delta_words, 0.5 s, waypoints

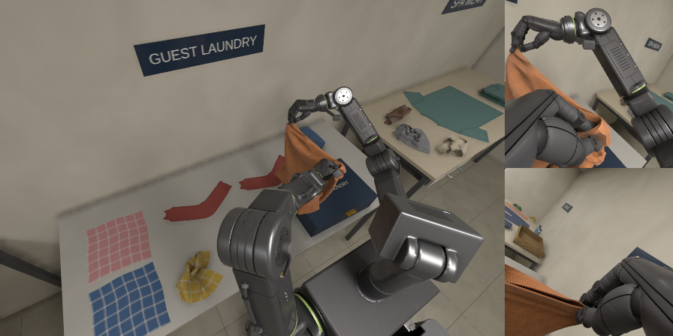R 179 569 712, -50 86 -4, -86 -50 -7, 0, tips 14 37 104, 19 45 106, 3 37 105, -11 38 102, -24 40 91. L 308 570 462, 86 50 10, 12 0 -99, 0, tips 15 -40 103, 20 -49 107, 2 -41 105, -10 -38 103, -23 -40 91. Base. Camera 1116, 4 77 64, 100 -5 0

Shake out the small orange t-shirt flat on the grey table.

R left 1 away 1 tipaway 0t507541468i496471483m502487491r500500500l500500500 L right 0 tipaway 0t505463471i493535480m503513492r500500500l500500500 B500500499
